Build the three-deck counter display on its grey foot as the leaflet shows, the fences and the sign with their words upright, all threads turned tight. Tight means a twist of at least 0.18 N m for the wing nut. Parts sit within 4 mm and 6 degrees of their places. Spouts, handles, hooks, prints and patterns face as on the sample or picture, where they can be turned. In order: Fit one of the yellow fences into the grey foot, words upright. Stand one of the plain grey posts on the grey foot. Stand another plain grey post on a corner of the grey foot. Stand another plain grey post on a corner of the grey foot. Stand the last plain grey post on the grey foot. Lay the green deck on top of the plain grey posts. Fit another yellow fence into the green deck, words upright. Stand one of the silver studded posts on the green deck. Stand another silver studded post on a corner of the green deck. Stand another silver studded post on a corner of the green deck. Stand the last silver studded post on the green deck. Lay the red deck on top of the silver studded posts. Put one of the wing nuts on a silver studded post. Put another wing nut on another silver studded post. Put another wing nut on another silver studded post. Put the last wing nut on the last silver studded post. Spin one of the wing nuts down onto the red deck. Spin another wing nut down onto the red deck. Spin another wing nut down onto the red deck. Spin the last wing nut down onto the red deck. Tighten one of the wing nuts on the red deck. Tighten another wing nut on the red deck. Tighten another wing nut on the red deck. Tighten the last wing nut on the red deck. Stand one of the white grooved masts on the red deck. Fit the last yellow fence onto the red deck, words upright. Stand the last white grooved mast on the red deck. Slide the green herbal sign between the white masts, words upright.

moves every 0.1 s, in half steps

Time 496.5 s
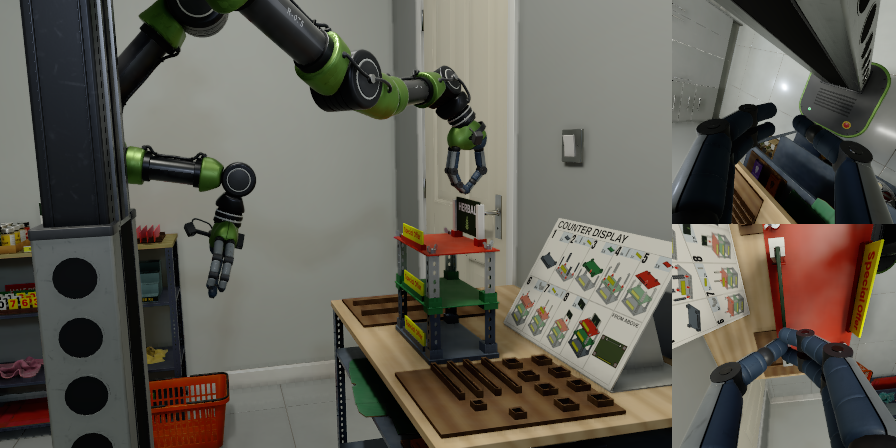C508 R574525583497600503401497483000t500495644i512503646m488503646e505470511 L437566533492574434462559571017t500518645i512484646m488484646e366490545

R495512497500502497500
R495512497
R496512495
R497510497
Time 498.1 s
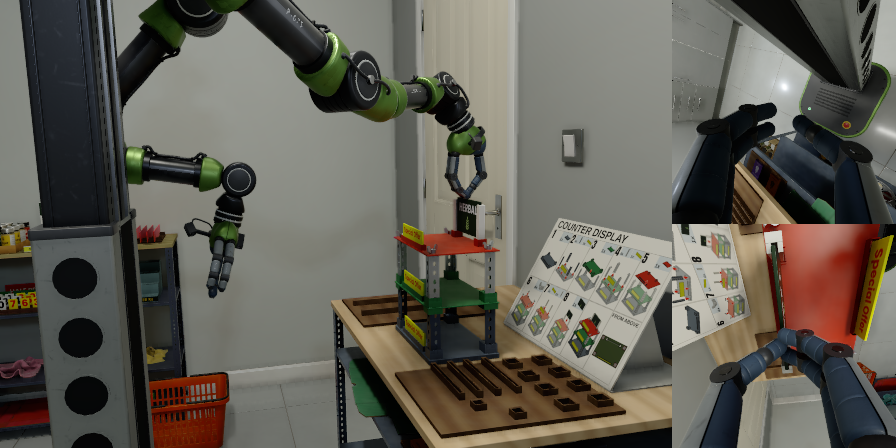C508 R574528583498600503401498484000t500494645i512502645m488502646e504471511 L437566533492574434462559571017t500518645i512484646m488484646e366490545

R493484495
R491466492504502502500
R482454481516510510500
R470458465530520522500
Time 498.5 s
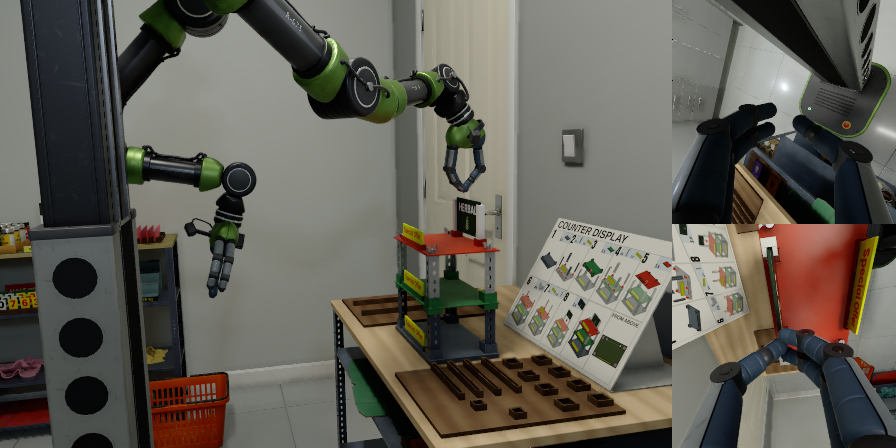C508 R573523582495600507401496487000t500495644i512503646m488503646e503474509 L437566534492574433462559571017t500518645i512484646m488484646e366490545

R452482444552534535500
R438506427568542546500
R426530411578548552500
R418538404581552556500
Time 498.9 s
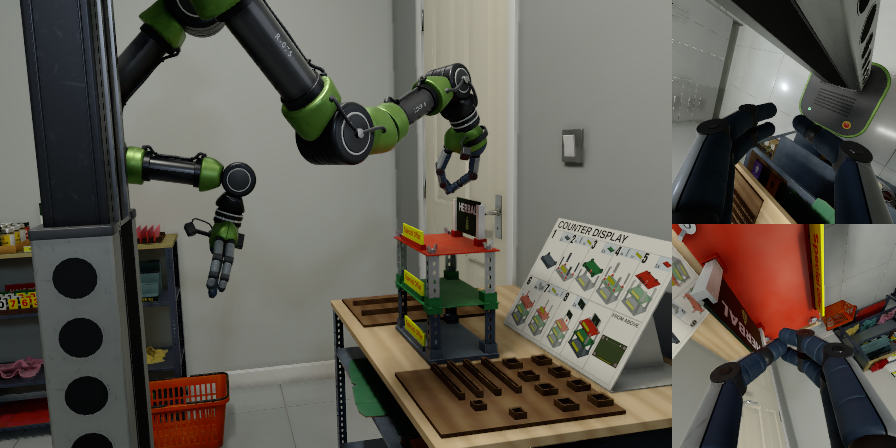C508 R562524571478585547404473505000t500495644i512503646m488503646e499493492 L437566533492574434462559571017t500518645i512484646m488484646e366490545

R412544401580556558500
R407544400577558561500
R402544397574558563500
R400542395573560565500i500499500
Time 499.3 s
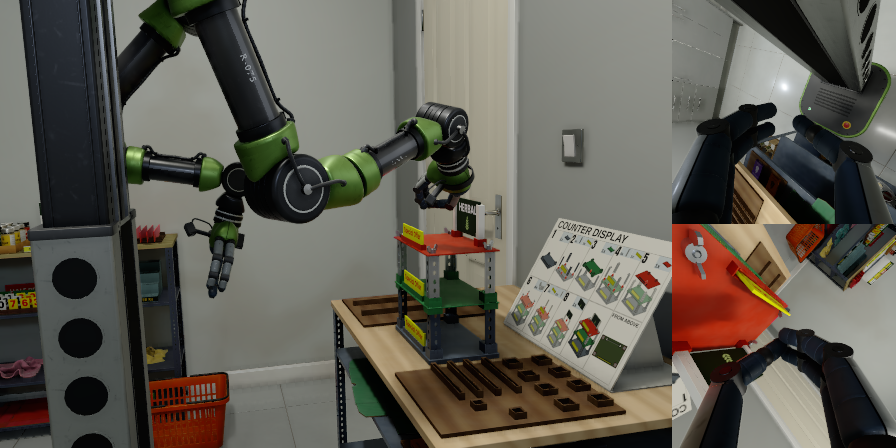C508 R547531555478547586423438514000t500495644i512503646m488503646e480513466 L437566533492574434462559571017t500518645i512484646m488484646e366490545

R397540395568560568500
R397538395565562571500
R396536396562560573500
R396534396559560576500
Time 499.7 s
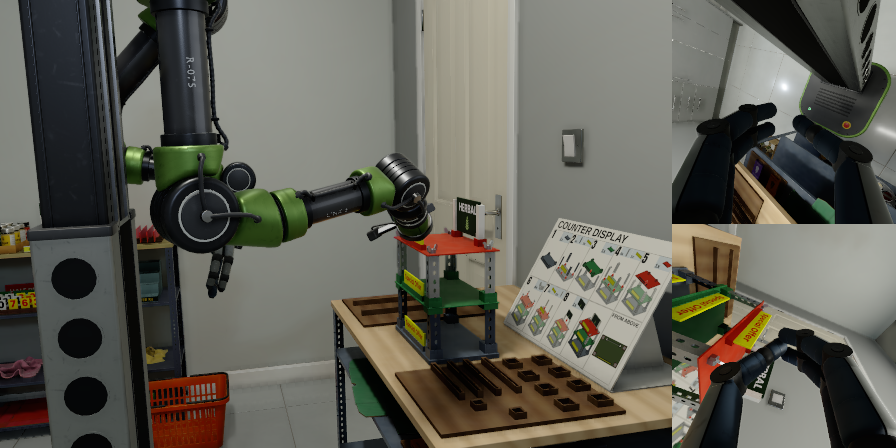C508 R530536538502506600460409506000t500495645i512503646m488503646e450519445 L437566533492574434462559571017t500518645i512484646m488484646e366490545

R396532396556558579500
R396528396554558580500
R396526396552556581500
R396524396551554582500
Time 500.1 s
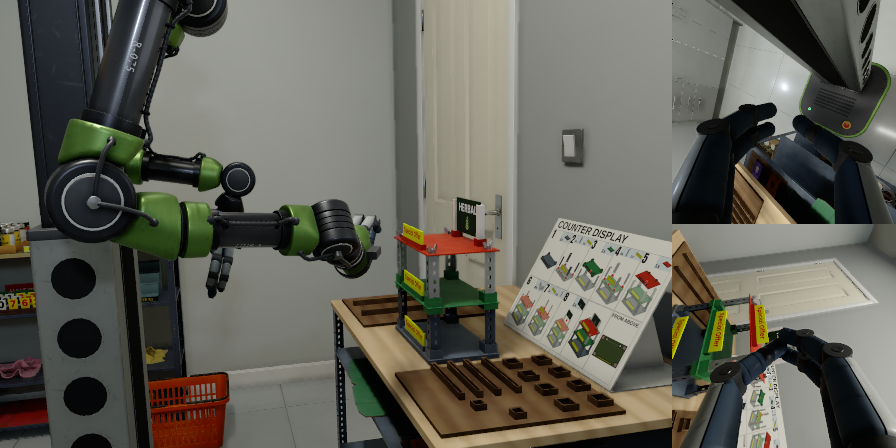C508 R513540521538484591504402482000t500495645i512503646m488503646e421512431 L436566533492574434462559571017t500518645i512484646m488484646e366490545

R403522399548548579500
R413520405543544576500
R431514424533534560500
R450510445525524544500
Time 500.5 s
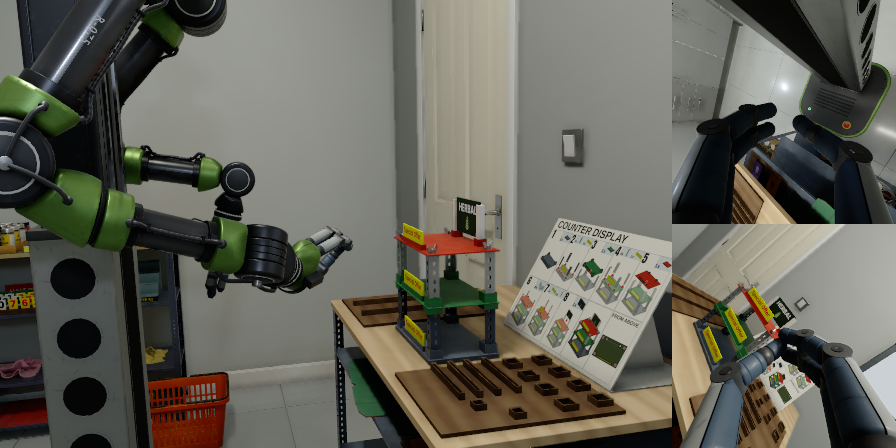C508 R499543505565486575534417455000t500495645i512503646m488503646e403499419 L436566533492574434462559571017t500518645i512484646m488484646e366490545

R472506469514512524500
R489504486507506512500
Rt500502499
hold
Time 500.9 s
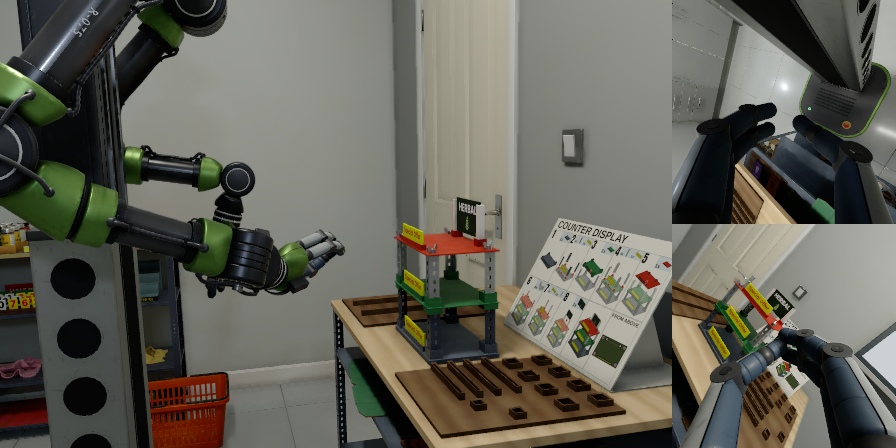C508 R496544502569488571538423450000t500495644i512503646m488503646e400495415 L436566533492574434462559571017t500518645i512484646m488484646e366490545

Rm500499499
hold
Rt500502500
hold
R505500503
hold
R504502505
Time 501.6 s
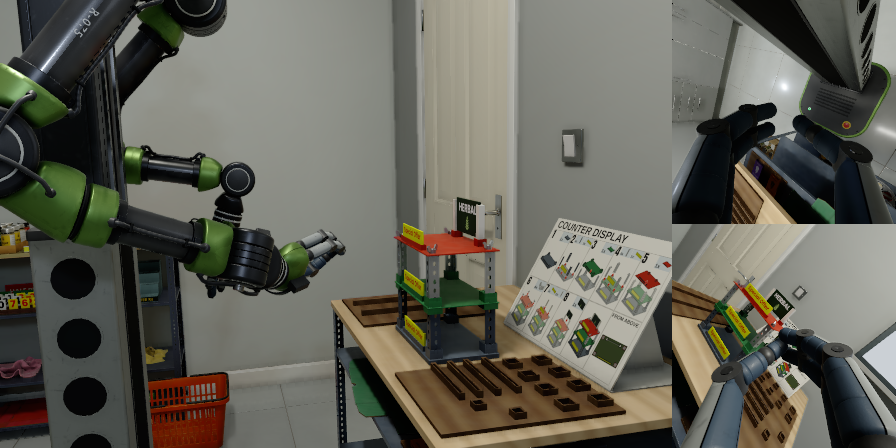C508 R497544502569488571538423450000t500495645i512503646m488503646e400496415 L436566533492574434462559571017t500518645i512484646m488484646e366490545

hold
hold
hold
hold
hold
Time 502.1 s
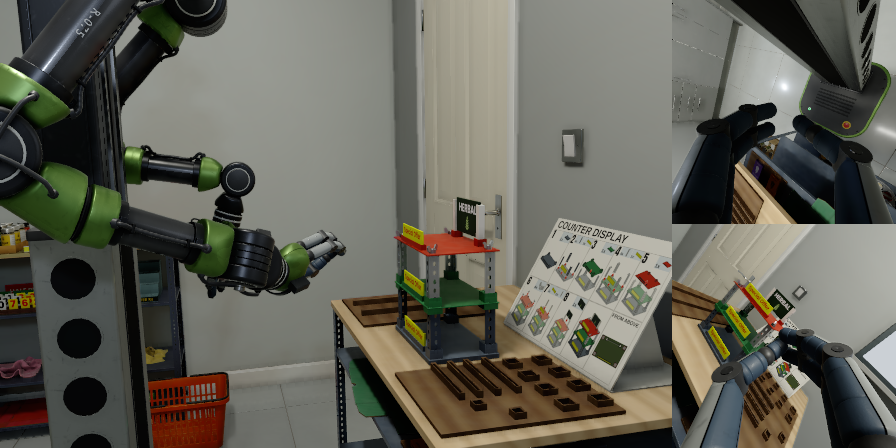C508 R497544503569488571538423450000t500495645i512503646m488503646e401496415 L436566533492574434462559571017t500518645i512484646m488484646e366490545

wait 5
Rt500500499m500499500
hold
Rt500501499
hold
Rt500494501i500507500m500506501
Rt500483502i500516501m500516501
Rt500480501i500522500m500525500
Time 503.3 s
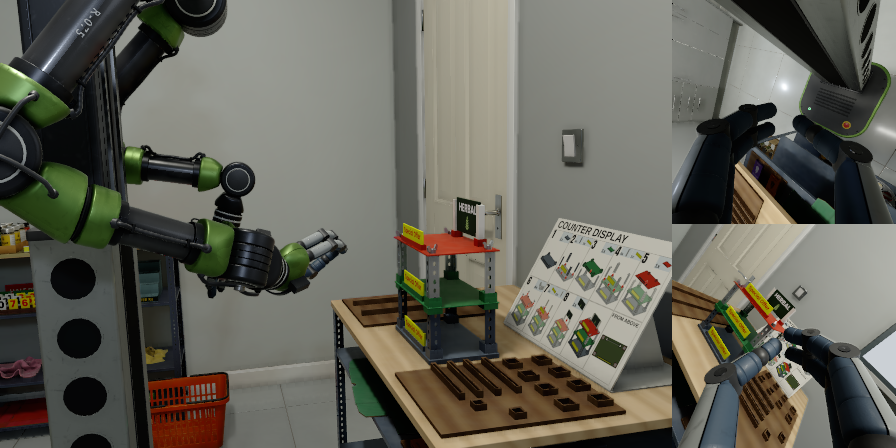C508 R497544503569488571538423450009t500485646i512512647m488511647e401496414 L436566533492574434462559571017t500518645i512484646m488484646e366490545

Rt500481500i500521500m500521500
hold
hold
Rt500497500
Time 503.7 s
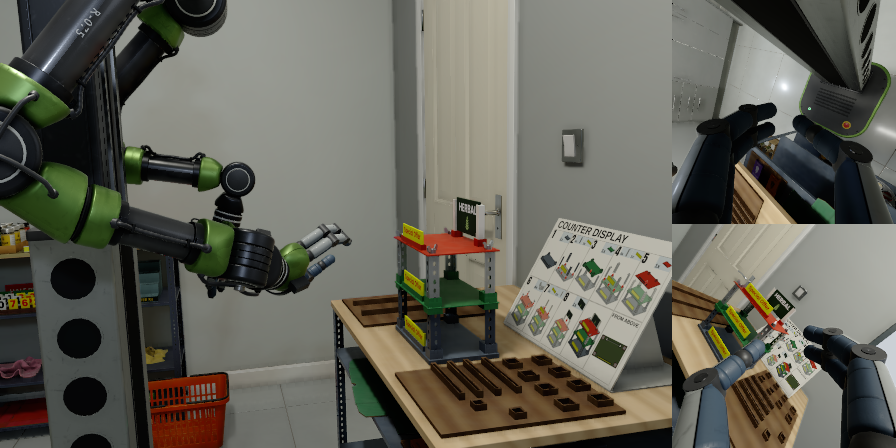C508 R497544503569488571538423450041t500471645i512529646m488528647e401496414 L436566533492574434462559571017t500518645i512484646m488484646e366490545

hold
hold
hold
hold
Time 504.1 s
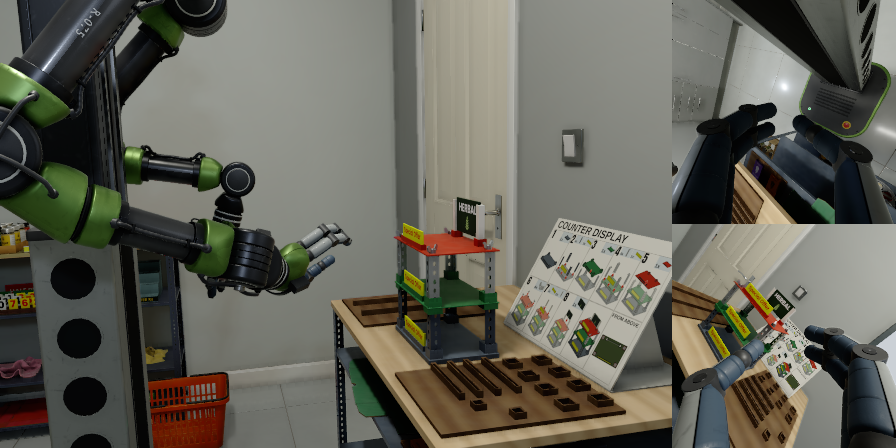C508 R497544503569488571538423450042t500470645i512529646m488529647e401496414 L436566533492574434462559571017t500518645i512484646m488484646e366490545

hold
hold
hold
hold
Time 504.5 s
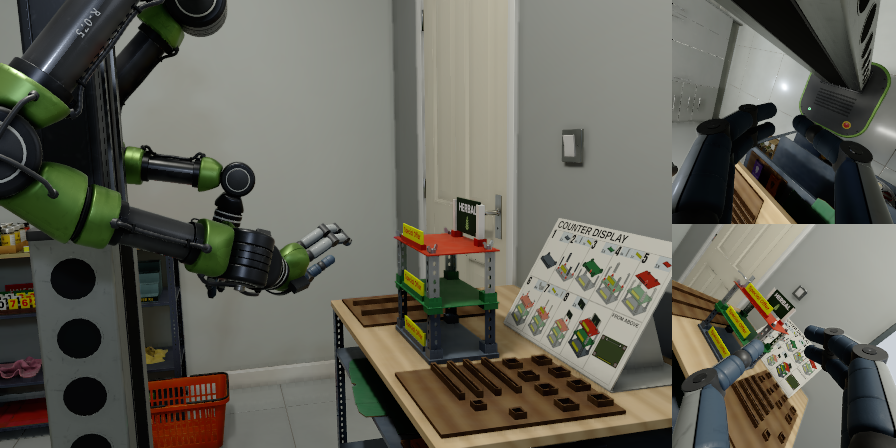C508 R497544503569488571538423450042t500470645i512529646m488529647e401496414 L436566533492574434462559571017t500518645i512484646m488484646e366490545

done
